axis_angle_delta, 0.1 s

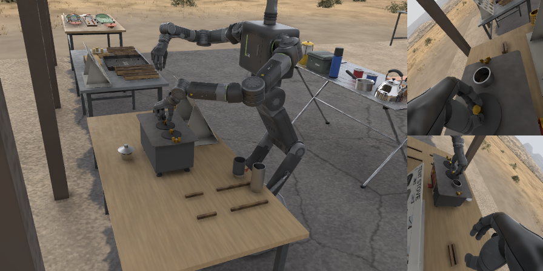R 450 -341 342, 0 0 -100, 71 71 0, 34, tips 15 22 124, 24 71 125, 6 72 125, -10 40 66, -21 39 60. L 564 84 209, -1 -5 -100, -49 87 -4, 12, tips 14 -31 125, 24 -58 126, 6 -59 125, -10 -43 56, -22 -41 51. Base. Camera 1004 1483 883, -37 -81 -45, -92 40 4

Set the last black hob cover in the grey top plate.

right position: 0.0 0.0 0.0; gripper: 3.4; thumb: 0.0 0.0 0.0; index: 0.0 0.0 0.0; middle: 0.0 0.0 0.0; ring: 0.0 0.0 0.0; little: 0.0 0.0 0.0
left position: -0.1 0.0 0.1; gripper: 1.4; thumb: 0.0 0.1 0.0; index: -0.1 -0.2 0.0; middle: 0.0 -0.1 0.0; ring: 0.0 0.0 0.1; little: 0.0 0.1 0.1
base: 0.0 0.0 0.0
